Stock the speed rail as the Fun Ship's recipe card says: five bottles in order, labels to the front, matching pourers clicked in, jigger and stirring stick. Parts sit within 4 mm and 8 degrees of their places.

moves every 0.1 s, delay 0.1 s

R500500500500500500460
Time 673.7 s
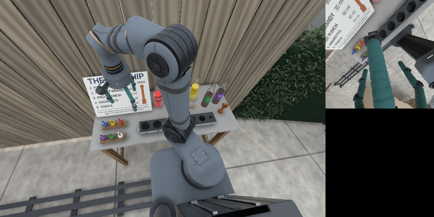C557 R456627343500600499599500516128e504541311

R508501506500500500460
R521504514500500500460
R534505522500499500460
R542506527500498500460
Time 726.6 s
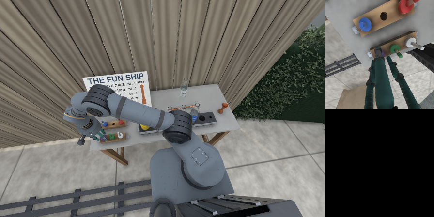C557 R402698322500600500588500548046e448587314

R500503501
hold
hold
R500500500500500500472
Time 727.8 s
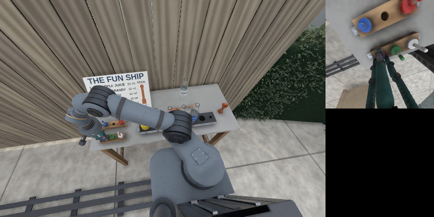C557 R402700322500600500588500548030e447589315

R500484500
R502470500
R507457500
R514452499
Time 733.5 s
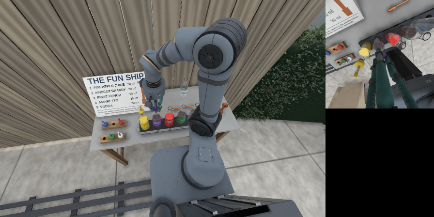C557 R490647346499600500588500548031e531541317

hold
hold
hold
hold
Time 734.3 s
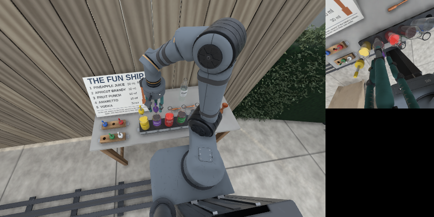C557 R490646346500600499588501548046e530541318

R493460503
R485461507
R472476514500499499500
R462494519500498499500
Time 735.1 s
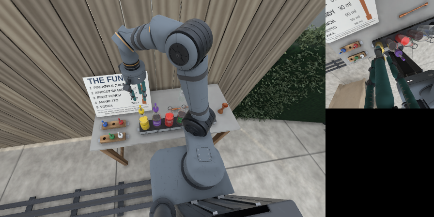C557 R467636357500600499585500552046e515544324

R460539507501497501500
R464543502501497501500
R466545497501497501500
R467546494501497502500
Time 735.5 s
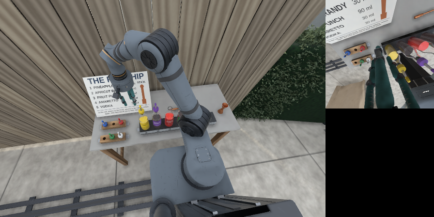C557 R450653359501600499583500556046e497553331

R466546491500497502500
R466545489500497501500
R466545489501497501500
R467545488501497502500
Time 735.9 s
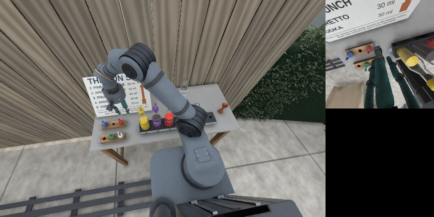C557 R436672355501600499580500560046e481564334

R473544489500497502500
R481542493500498501500
R490536497
R496528498
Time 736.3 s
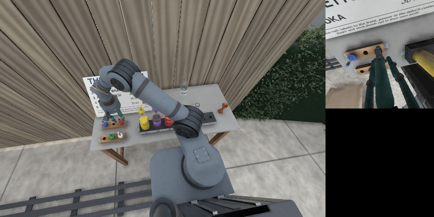C557 R426691351501600499578500562046e467577334

R499522499
R500518500
R500511500
hold
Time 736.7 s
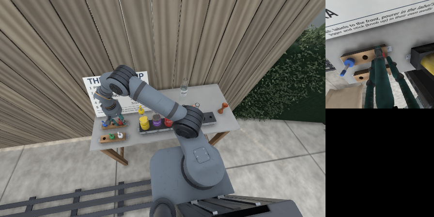C557 R425700351500600499578500562046e464584335

hold
hold
R500500500500500500472
hold
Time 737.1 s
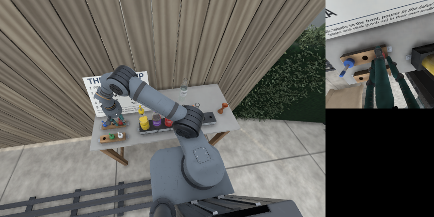C557 R425700351500600499578501562046e464585335

hold
hold
hold
R500500500
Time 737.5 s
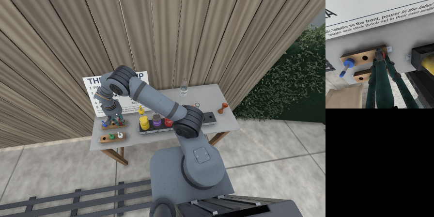C557 R425700351500600499578500562031e464585335

hold
hold
R500493500
R501481501
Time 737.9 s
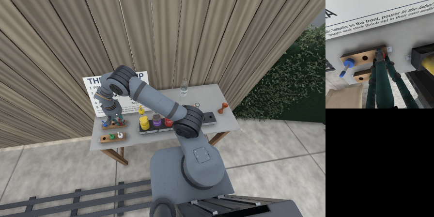C557 R425700351500600499578500562030e464585335

R507471504
R518466509
R528466514
R535468518
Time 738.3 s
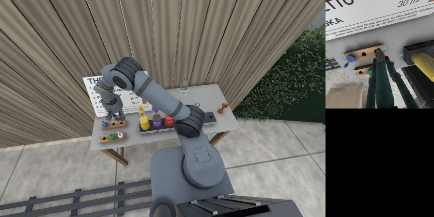C557 R430687354499600500578501562030e470576335

R539471519
R541473519
R542473517500500499500
R543473514
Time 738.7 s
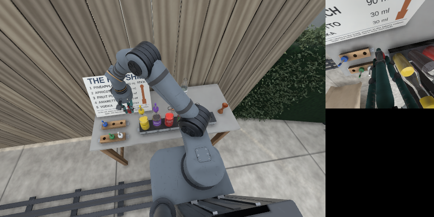C557 R447674362499600499578501562030e485565338

R543473511
R544473508
R544473506
R544473504
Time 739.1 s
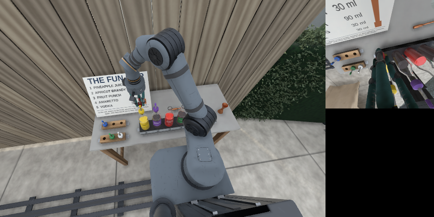C557 R466662366499600500578501562030e502555337

R544472502
R545473498e541486486
R544474493
R544475487
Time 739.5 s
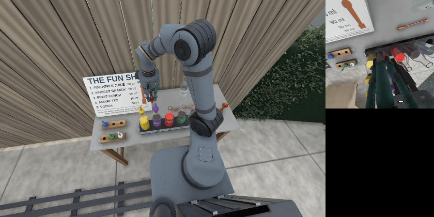C557 R485650366499600500578501562030e520547332

R542477480
R538480472
R534485470
R529491472
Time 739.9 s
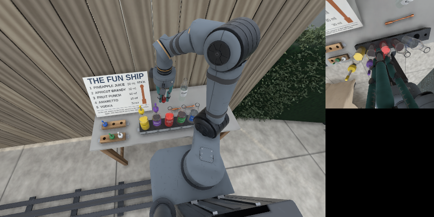C557 R503641357499600501578501562030e537542320

R520499479
R510506488
R504508495
hold
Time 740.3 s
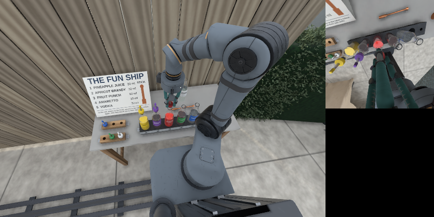C557 R510641349500600500578501562030e546540311

R500501499
hold
hold
R500501501
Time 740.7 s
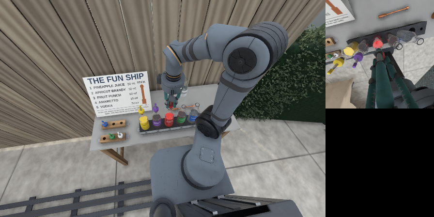C557 R510642349500600500578501562030e546540312

R500504501
R499505500
R499505500
R499505500
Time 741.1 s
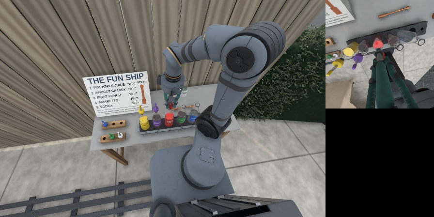C557 R510643349500600499578501562030e545540312

R500506500
R500506500
R500506500
R500505500
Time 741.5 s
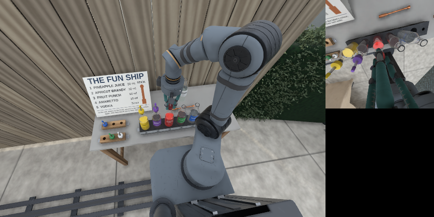C557 R510646349500600499578501562030e544540313

R500505500
R500506500
R500506499
R500507499
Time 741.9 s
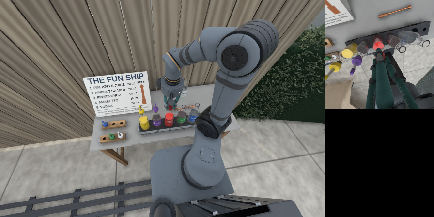C557 R510648350500600500578500562030e543541314

R500509500
R499500501500500500500
R500500500
hold
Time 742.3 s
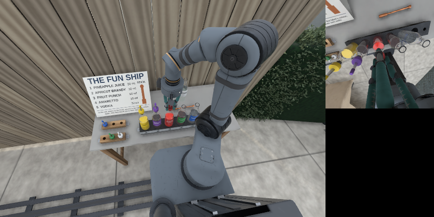C557 R510648349500600500578500562030e543540314

hold
R500500500
hold
hold
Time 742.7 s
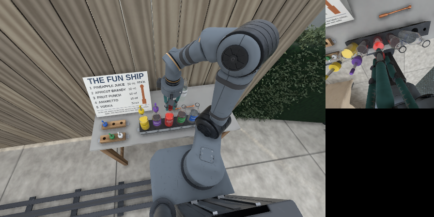C557 R510648349500600500578500562030e543541314

R501498500
R501497500
R500496500
hold
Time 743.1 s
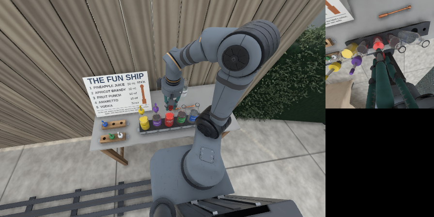C557 R510648349500600500578500562030e544540314

hold
hold
R500501499500500500516
R500503499
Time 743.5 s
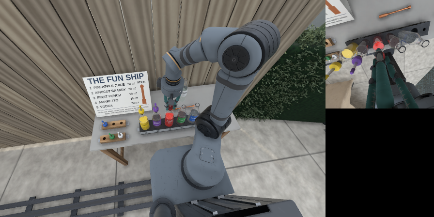C557 R510647349500600500578500562030e544540314

hold
hold
hold
hold
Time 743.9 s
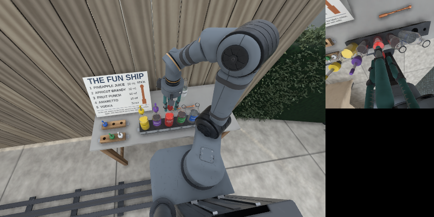C557 R510648349500600500578500562046e543541314

hold
R500497500
R500483500
R499469499
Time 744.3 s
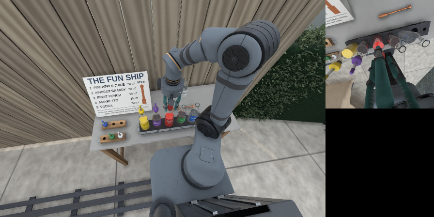C557 R510647349500600500578500562046e544540314

R494464493
R487469485
R477485474
R469502465
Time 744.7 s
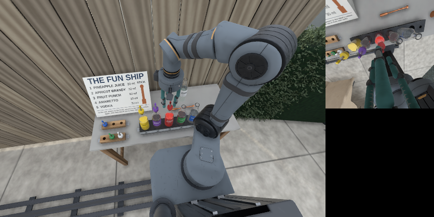C557 R506633345499600500578501562046e548540308

R465516461e487499507
R464523462499500500500e480499512
R464526465
R460526470
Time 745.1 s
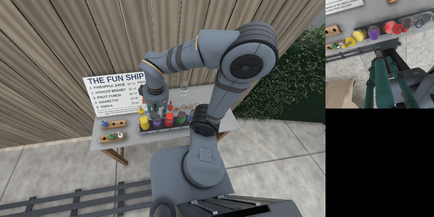C557 R492640329501600501578499562046e542540310

R455526475
R452527481
R451526489
R451526495
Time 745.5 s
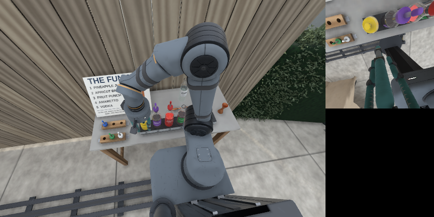C557 R473652319501600500578499562046e522541312

R449526499
R449527501
R449528504
R450528506
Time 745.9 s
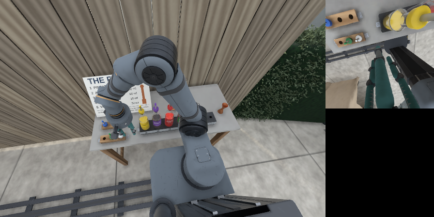C557 R451663318501600499578499562046e497548313

R451529508
R451530510
R453531511
R455534510
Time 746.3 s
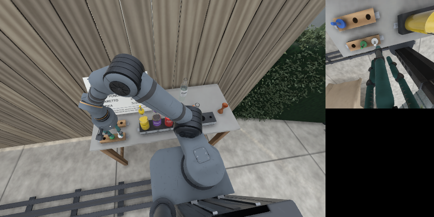C557 R430676321501600499578500562046e475560315

R463536509
R471537507
R483533505
R493528503
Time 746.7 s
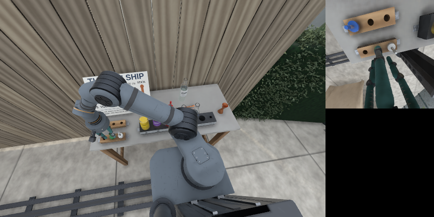C557 R416691324501600499578500562046e459575317

R499522502
R500518501
R500510500
R500504500
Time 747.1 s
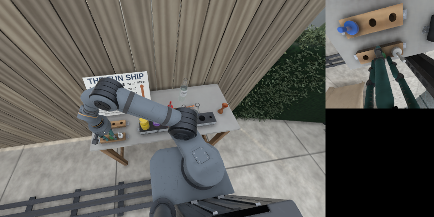C557 R415700324500600500578500562046e455583318

hold
hold
R501498501
R502498501
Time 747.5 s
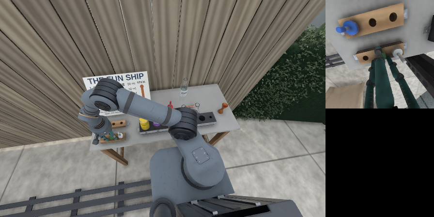C557 R415700324500600500578500562046e455583318

R502498501
hold
R500500500
hold
R500500500500500500472
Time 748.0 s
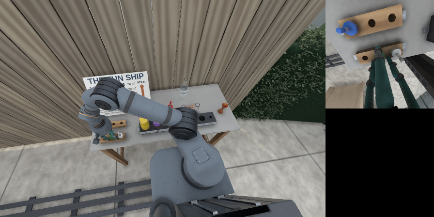C557 R416700324500600500578500562046e455583318

R500500500
hold
hold
hold
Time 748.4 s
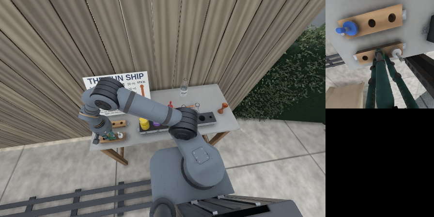C557 R416700324500600500578500562031e455583318

hold
hold
hold
R500497500
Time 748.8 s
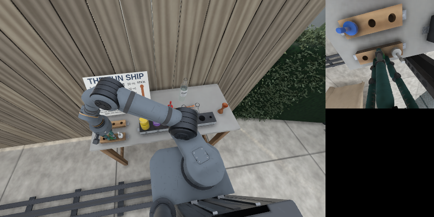C557 R416700324500600500578500562030e455583318

R500484500
R502469500
R509457499
R518453498
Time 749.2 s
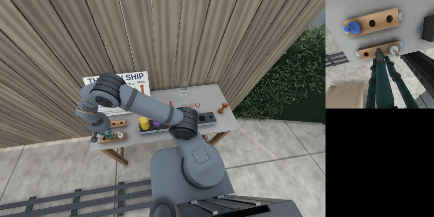C557 R417690324499600500578501562030e458578317

R528456498
R538462497
R545470497
R549476496
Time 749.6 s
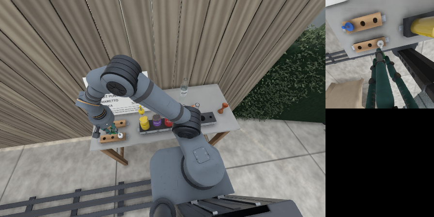C557 R430672323498600500578501562030e473562316

R551480496
R552481498
R553482499
R553483500
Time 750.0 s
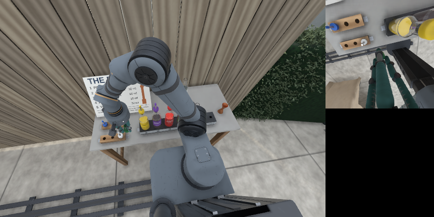C557 R452663323498600500578501562030e493550315

R554484500
R554484501
R554485502
R553485503
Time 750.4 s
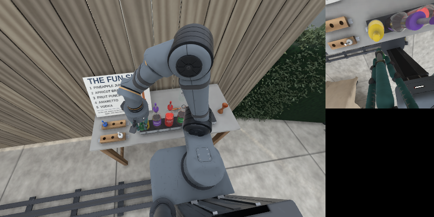C557 R475656323498600500578501562030e515543314

R553486505
R553486507e555498493
R553485511e553500491
R553484515
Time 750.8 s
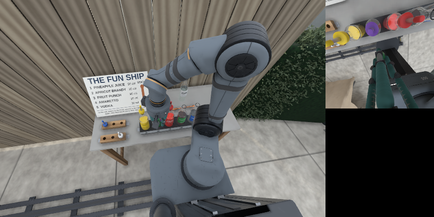C557 R497650326499600500578500562030e540540311

R549484521
R544485527
R539486535
R535487540
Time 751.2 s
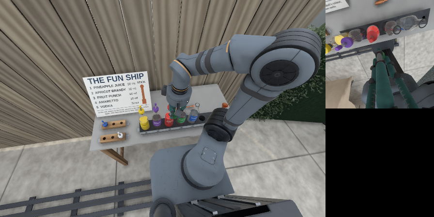C557 R518643336498600499578502562030e558540304

R530491539
R524495534
R516502523
R508508512
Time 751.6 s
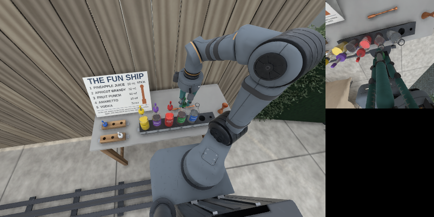C557 R529639351499600499578502562030e559540306

hold
R501502501
hold
hold
